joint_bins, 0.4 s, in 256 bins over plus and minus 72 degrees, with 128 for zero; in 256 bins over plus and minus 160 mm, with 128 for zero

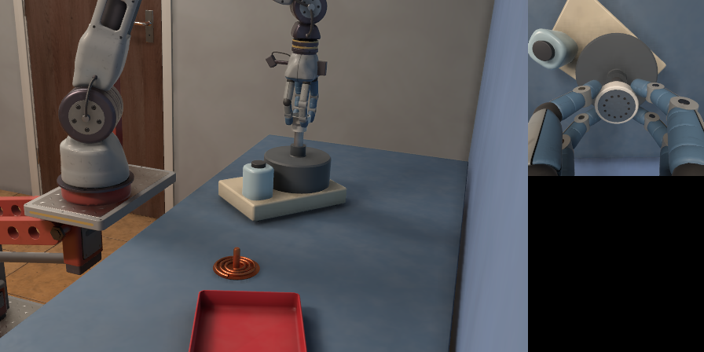R joints -24 13 108 0 60 -66, 746 191 207, -1 -1 -100, 0 100 -1, 32, tips 19 -23 148, 18 25 148, -18 26 148, -18 -24 148. Torso joints 311. Camera 1111 -1124 551, -30 89 -34, 94 34 4

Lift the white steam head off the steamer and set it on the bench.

128 128 128 128 128 128 25 128 152 115 128 95 107 128 94 106 128 161 107 128
